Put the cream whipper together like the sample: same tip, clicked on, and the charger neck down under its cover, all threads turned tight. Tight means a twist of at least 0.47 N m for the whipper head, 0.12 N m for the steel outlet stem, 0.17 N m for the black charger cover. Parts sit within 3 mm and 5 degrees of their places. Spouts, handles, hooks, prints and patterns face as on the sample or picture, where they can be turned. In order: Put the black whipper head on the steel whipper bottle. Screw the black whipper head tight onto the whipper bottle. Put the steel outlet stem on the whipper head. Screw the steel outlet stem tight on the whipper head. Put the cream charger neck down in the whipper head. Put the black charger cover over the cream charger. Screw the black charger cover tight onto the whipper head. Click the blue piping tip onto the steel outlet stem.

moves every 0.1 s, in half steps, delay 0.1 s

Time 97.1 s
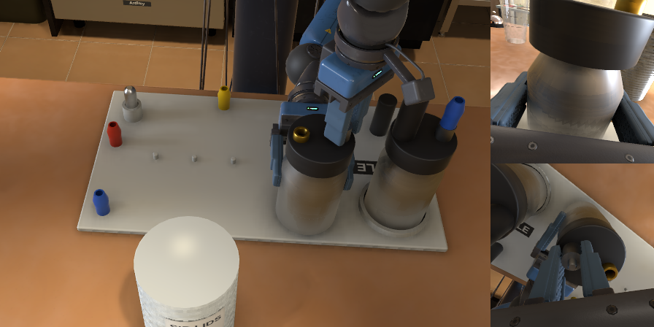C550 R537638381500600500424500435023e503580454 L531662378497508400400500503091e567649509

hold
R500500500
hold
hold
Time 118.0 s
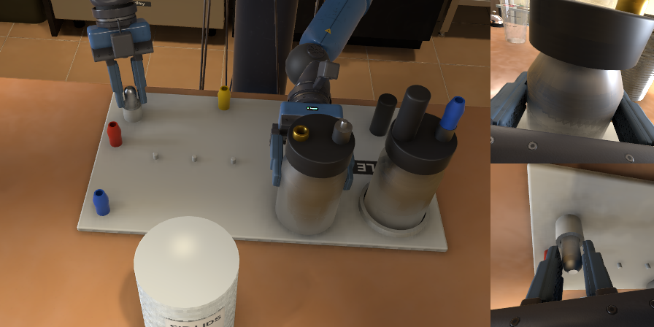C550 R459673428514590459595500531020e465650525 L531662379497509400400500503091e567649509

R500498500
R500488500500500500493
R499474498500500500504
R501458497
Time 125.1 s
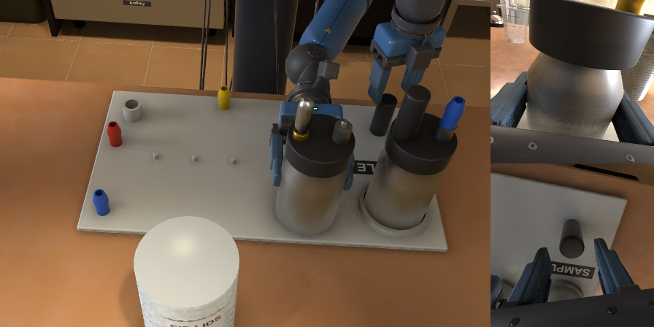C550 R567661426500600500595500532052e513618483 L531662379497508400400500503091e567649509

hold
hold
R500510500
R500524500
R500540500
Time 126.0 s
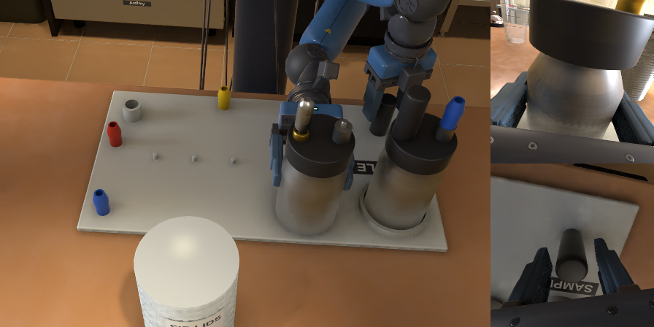C550 R567673426500600500595500532052e512620485 L531662379497508400400500503091e567649509

R500532500
R500524500
R500518500500500500473
R500510500
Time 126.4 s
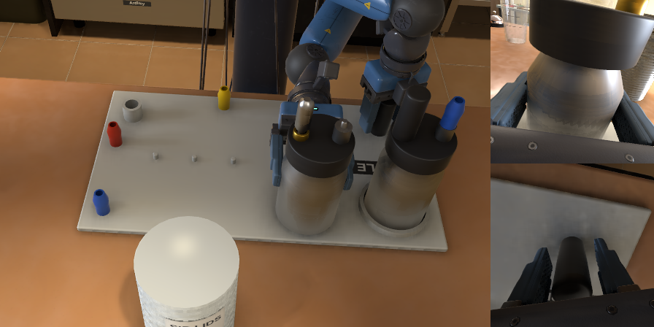C550 R567680426500600500595500532052e512620485 L531662379497508400400500503091e567649509

hold
hold
hold
hold
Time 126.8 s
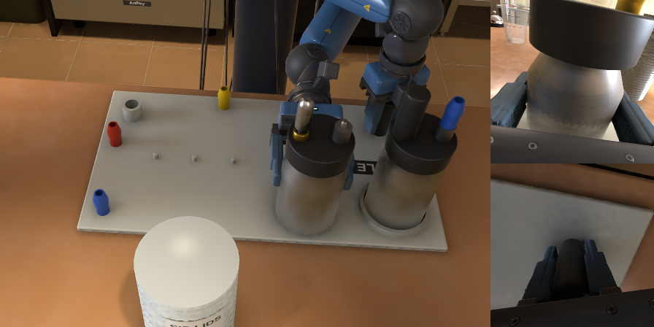C550 R567680427500600500595500532031e512620485 L531662379497508400400500503091e567649509

R499498498
R499488498500498500490
R498476496500494500500
R495456489501474502500
R488438479501452502500
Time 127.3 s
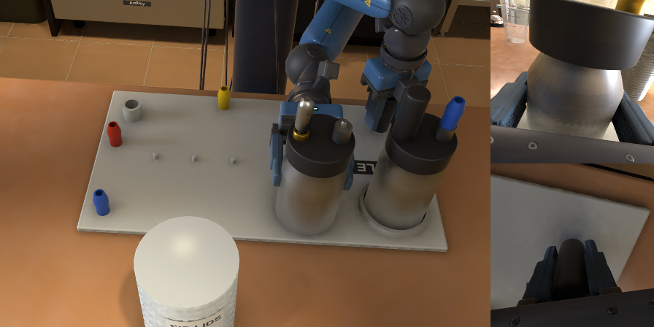C550 R566677426500600500593500537031e512620485 L531662379497508400400500503091e567649509

R480424467502430499500
R470420457502416499500
R467418449500412500500
R464420444500410500500
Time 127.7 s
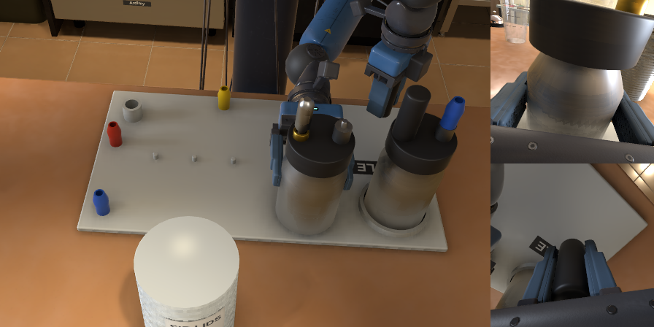C550 R561660418500600500560499580031e512616480 L531662379497508400400500503091e567649509

R463422442500408500500
R462424440500408500500
R460426439500408500500
R460428439500408500500
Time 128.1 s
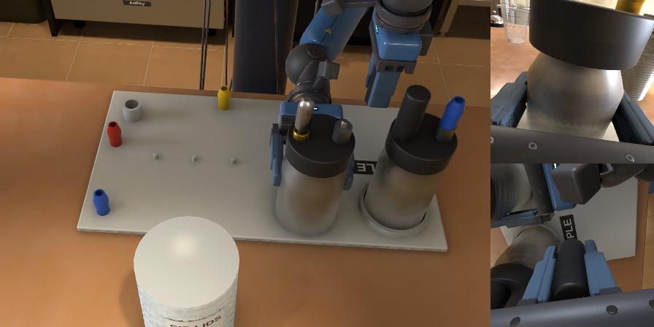C550 R553643406500600501495499600031e510607470 L531662379497508400400500503091e567649509

R456430441500408500500
R453432440500406500500
R447434441499404498500
R442438444499404498500
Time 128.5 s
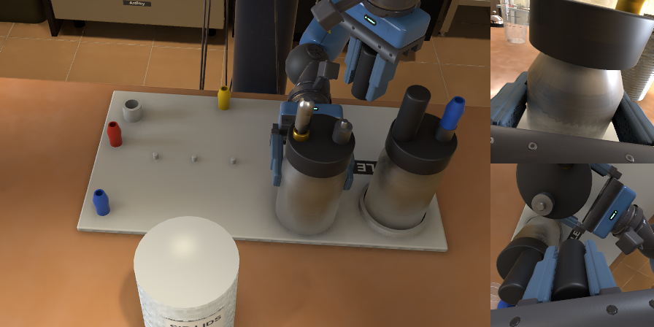C550 R543627393500600501431499572031e507593460 L531662379497508400400500503091e567649509

R438450450500408500500
R440466458498414501500
R446486471497426499500
R456500483499438498500
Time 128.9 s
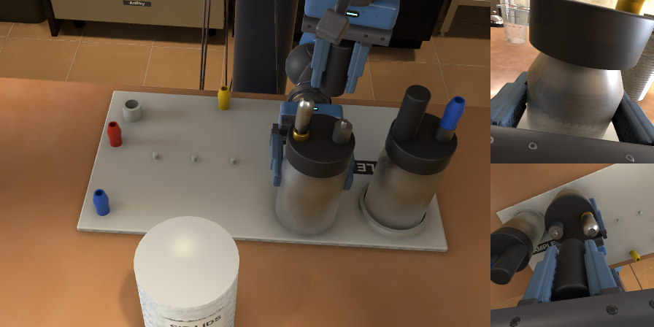C550 R530618382500600501401500514031e501581453 L531662379497508400400500503091e567649509

R472508492500456500500
R485508496498474501500
R494506501
R498502501500498500500
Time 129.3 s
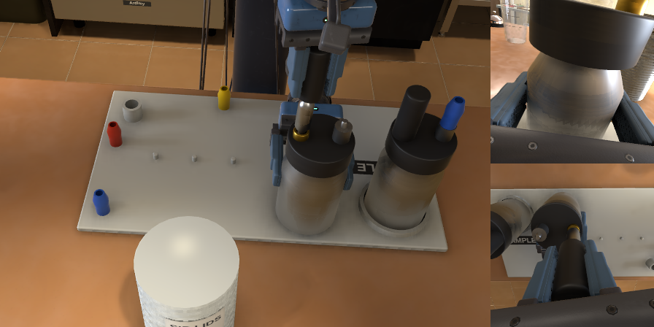C550 R524619381500600500401500485031e497584452 L531662379497508400400500503091e567649509

hold
hold
hold
R500510500
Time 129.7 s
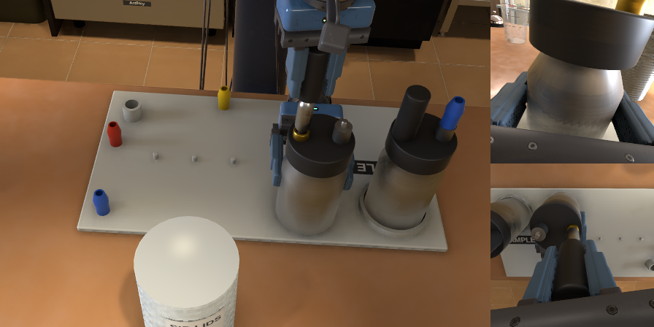C550 R524619381500600500401500485031e497584452 L531662379497508400400500503091e567649509

R500518500
R500526500
R500530500500498500500
R500540500
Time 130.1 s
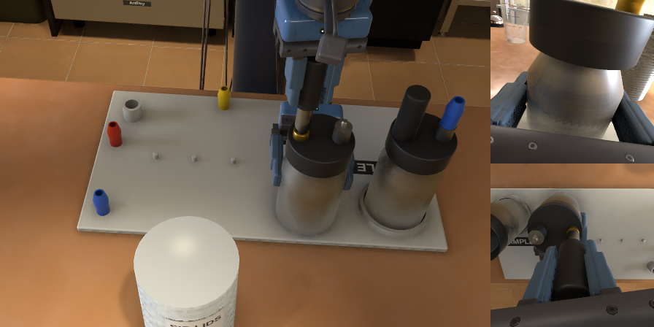C550 R524623381500600500401500485031e497586453 L531662379497508400400500503091e567649509

R500546500
R500540500
R500534500
R501524497
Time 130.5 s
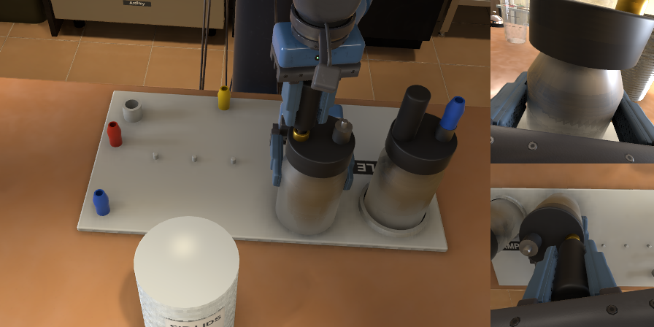C550 R524632381500600500401500484031e496590454 L531662379497508400400500503091e567649509

R499518498
R500514500
R500514500500508500500
R500508500500548500500
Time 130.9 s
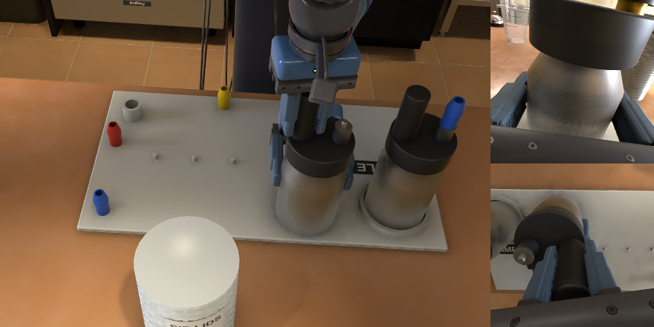C550 R524636381500600500401500485031e496592455 L531662379497508400400500503091e567649509

R500506500500588500500
R500506500500606500500
R500506500500610500500
R500506500500612500500
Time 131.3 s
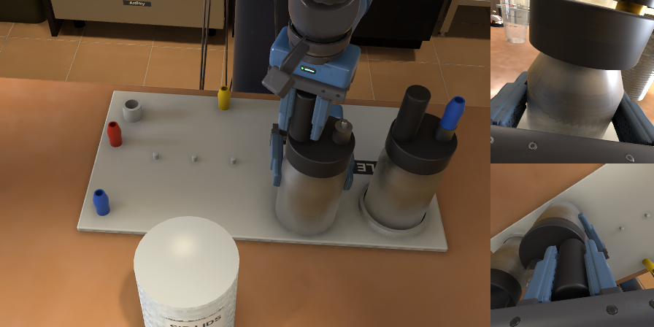C550 R524636381500600500412500547031e496592455 L531662379497509400400500503091e567649509

R500506500500612500500
R502506499500612500500
R502506499500612500500
R502506499500612500500
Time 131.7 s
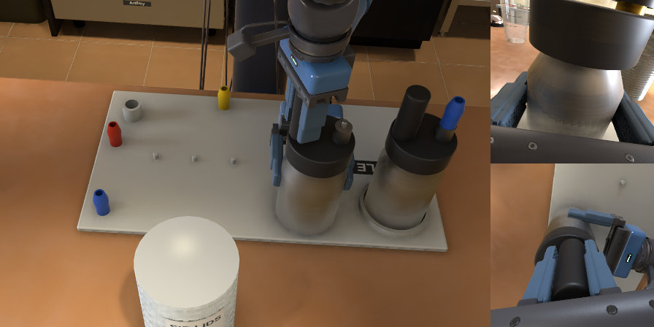C550 R524636381500600500477500597031e496592455 L531662379497509400400500503091e567649509

R502506499500612500500
R502506499500612500500
R502506499500610500500
R502506499500612500500
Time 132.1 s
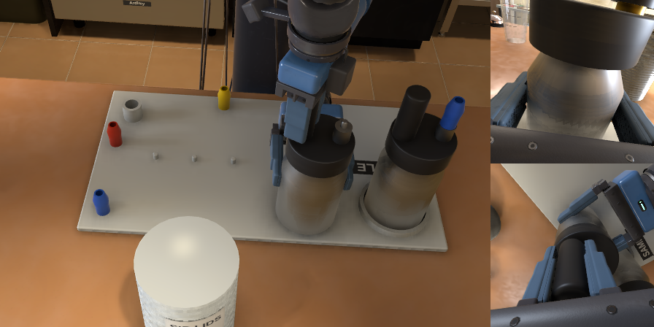C550 R524637382500600500557500582031e496592455 L531662379497509400400500503091e567649509

R502506499500612500500
R502506499500612500500
R502506499500610500500
R502506499500610500500
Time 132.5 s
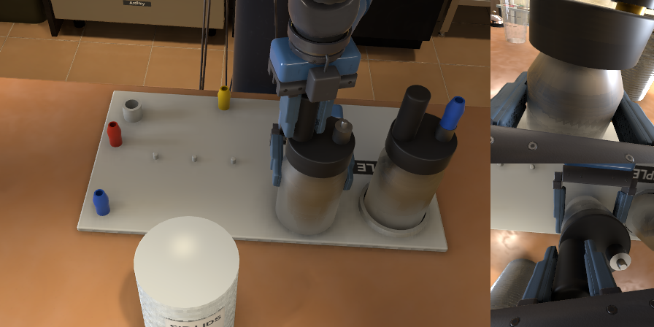C550 R524637382500600500599500513031e496592455 L531662379497509400400500503091e567649509

R501506497500612500500
R501506497500612500500
R501506497500612500500
R501504497500612500500
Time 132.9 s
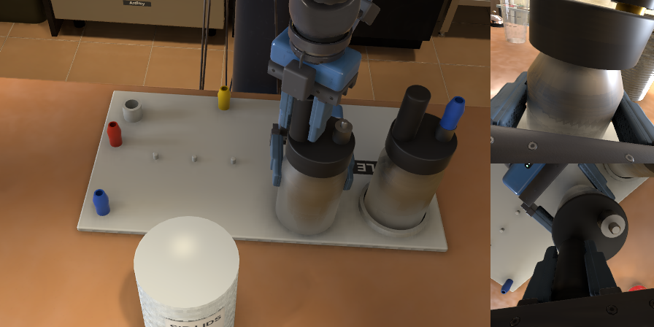C550 R524637382500600500576500435031e496592455 L531662379497509400400500503091e567649509

R501504497500612500500
R501504497500612500500
R499504498500610500500
R499502498500610500500
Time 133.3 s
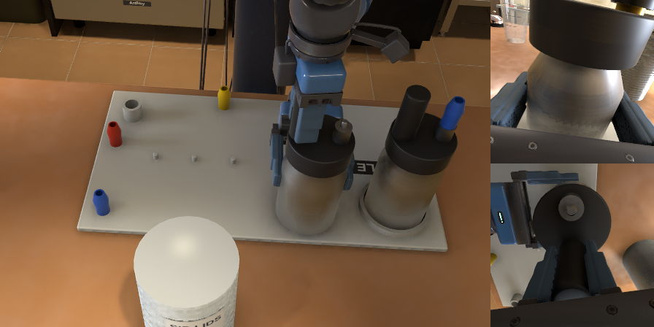C550 R524637381500600500502500400031e496592455 L531662379497509400400500503091e567649509

R499502498500612500500
R499502498500612500500
R500502500500602500500
R500500500500564500500
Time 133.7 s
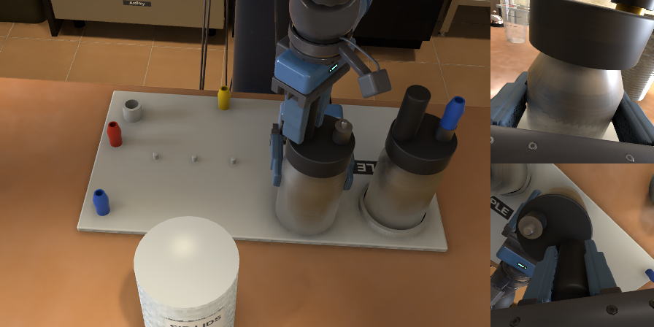C550 R524637381500600500428500431031e496592455 L531662379497509400400500503091e567649509

R500500500500522500500
R500500500500504500500
hold
R500500500500500500510
hold
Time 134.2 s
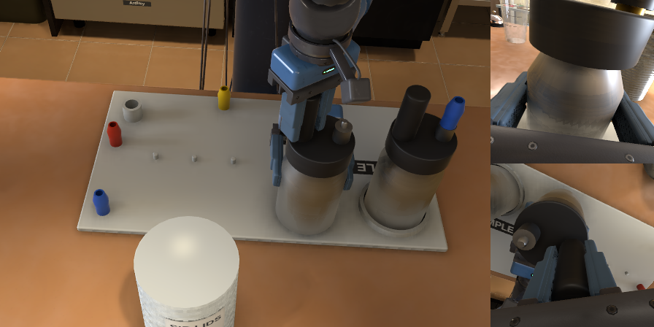C550 R524637381500600500416500446031e496592455 L531662379497509400400500503091e567649509

hold
hold
R499500498500492500500
R499490498500450500500
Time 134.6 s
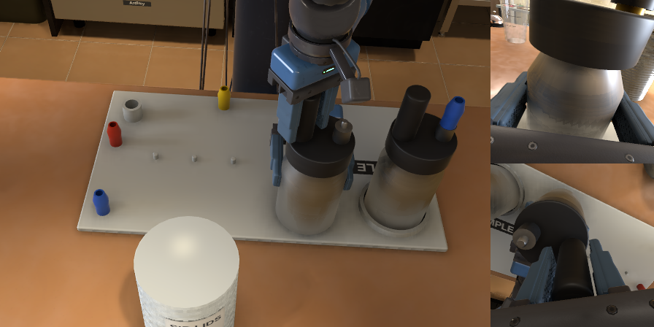C550 R524637382500600500416500446041e496592455 L531662379497508400400500503091e567649509

R501480497500406500500
R502480499500386500500
R500488500500382500500
R500494500500382500500
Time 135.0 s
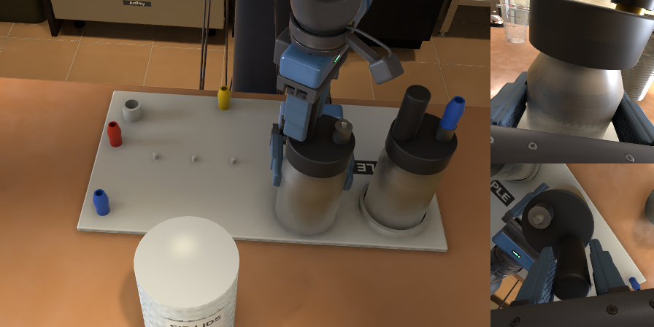C550 R524634381500600500460500408041e496591454 L531662379497508400400500503091e567649509

R499496498502382499500
R499498498502382499500
R499498498500382500500
R500500500500382500500
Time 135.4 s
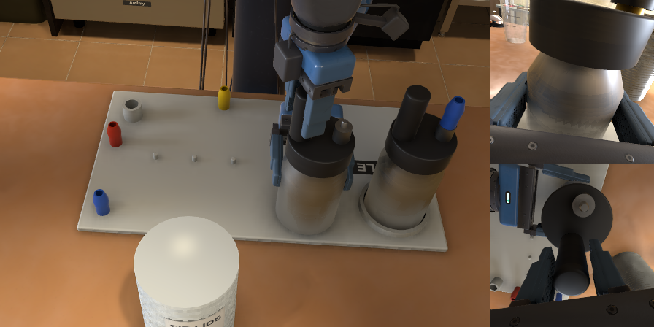C550 R524633381500600500547500412041e496590454 L531662379497508400400500503091e567649509

R502500499500382500500
R502500499500382500500
R500500500500382500500
R500500500500380500500
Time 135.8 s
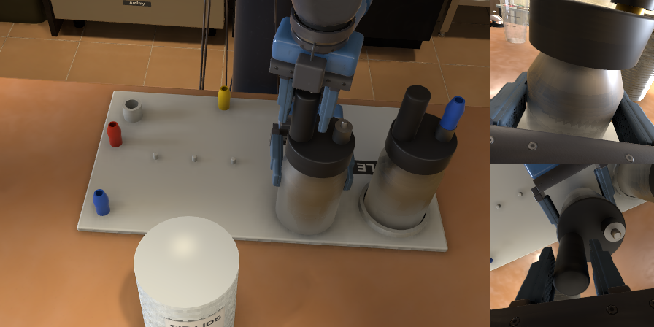C550 R524633381500600500598500481041e496590454 L531662379497508400400500503091e567649509

R500500500500382500500
R499500498500382500500
R499500498500382500500
R500500500500382500500
